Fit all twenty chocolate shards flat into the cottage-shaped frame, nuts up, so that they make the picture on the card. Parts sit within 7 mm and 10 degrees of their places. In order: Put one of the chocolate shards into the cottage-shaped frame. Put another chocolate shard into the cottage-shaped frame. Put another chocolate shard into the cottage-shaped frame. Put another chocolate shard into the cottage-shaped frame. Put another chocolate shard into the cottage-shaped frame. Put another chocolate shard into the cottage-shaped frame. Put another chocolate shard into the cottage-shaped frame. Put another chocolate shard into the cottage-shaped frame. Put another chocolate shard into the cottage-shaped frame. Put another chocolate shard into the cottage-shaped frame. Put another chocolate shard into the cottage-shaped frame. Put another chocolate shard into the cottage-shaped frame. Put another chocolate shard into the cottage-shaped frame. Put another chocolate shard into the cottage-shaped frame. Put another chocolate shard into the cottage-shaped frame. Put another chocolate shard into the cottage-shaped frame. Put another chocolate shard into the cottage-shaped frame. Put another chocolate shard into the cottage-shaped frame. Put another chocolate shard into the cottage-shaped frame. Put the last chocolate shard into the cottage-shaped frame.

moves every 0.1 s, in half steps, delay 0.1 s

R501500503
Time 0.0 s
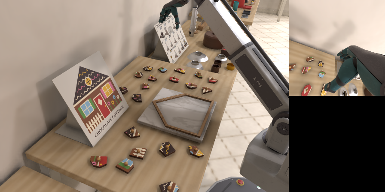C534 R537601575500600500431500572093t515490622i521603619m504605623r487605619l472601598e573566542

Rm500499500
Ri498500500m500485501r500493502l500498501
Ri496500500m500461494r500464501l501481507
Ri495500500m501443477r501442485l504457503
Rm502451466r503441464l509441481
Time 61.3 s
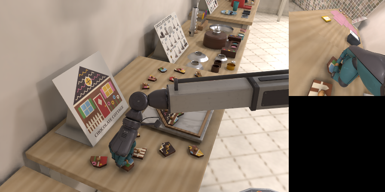C534 R492675406499600500451500413000t518536604i519558604m507533581r492530574l483531565e528622432

R550448551499496497500m500499496r500499496l501500497
R570462572501496498500m500499496r500499496l501500497
R585482582501494498500m500499496r500499496
R588494587498494499500m500500496r500499496l500500498
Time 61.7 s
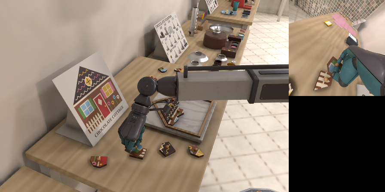C534 R502665415500600500453500412000t518536604i519558604m507532576r492529569l484530560e537613440

R589500590499494497500
R589500590501494498500m500500497r500500497l500501499
R589500590501494498500
R589502590499494497500m500501498r499500497
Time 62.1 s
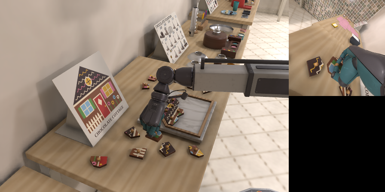C534 R520664433499600500456500410000t518536604i519558604m507532572r492528566l483530557e554612455

R588502587499494497500
R583504584502494497500
R572510571502494497500
R557518558
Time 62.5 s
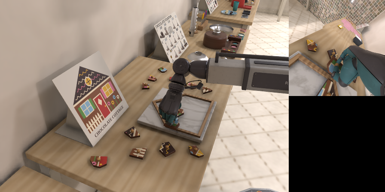C534 R538665451500600500460500408000t518536604i519558604m507533570r492528565l483531557e570612470

R537524538501496498500
R520524521
R508516510
hold
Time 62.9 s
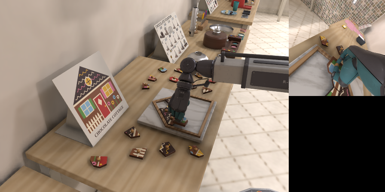C534 R547669459500600500462500407000t518536604i519558604m507533570r492528564l483531557e576615476

hold
hold
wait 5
R501502503498496499500
R500504500497492498500
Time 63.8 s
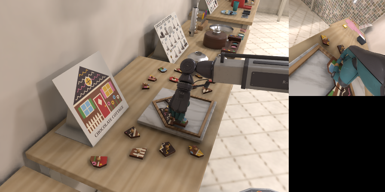C534 R547670459501600501462501407000t518536604i519558604m507533570r492528564l483531557e577616476

R499508502498492499500
R501508503
R501508503500500500500
R501508503
